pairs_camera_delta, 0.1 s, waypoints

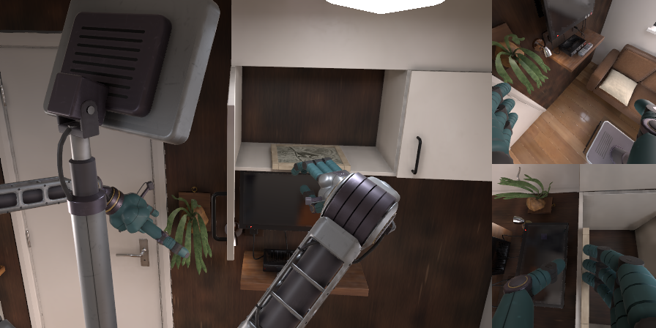R 207 56 1520, -45 -23 86, -2 -96 -27, 40, tips 0 -35 232, 37 33 235, 0 33 235, -37 32 234. L -275 253 1534, 59 55 59, 56 25 -79, 202, tips 0 147 212, 37 -144 216, 0 -144 217, -37 -144 216. Camera 2128, 1 -94 -34

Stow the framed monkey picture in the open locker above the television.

R: position x=+4 y=-13 z=+33 rotation rx=+0.0 ry=+0.8 rz=+0.3 grip=+1 thumb thumb_x=+0 thumb_y=+0 thumb_z=+0 index index_x=+0 index_y=+0 index_z=+0 middle middle_x=+0 middle_y=+0 middle_z=+0 ring ring_x=+0 ring_y=+2 ring_z=+1 | L: position x=+0 y=+0 z=+1 rotation rx=-0.2 ry=-0.5 rz=-0.3 thumb thumb_x=+0 thumb_y=+0 thumb_z=+0 index index_x=+0 index_y=+0 index_z=+1 middle middle_x=+0 middle_y=+0 middle_z=+1 ring ring_x=+0 ring_y=+0 ring_z=+1
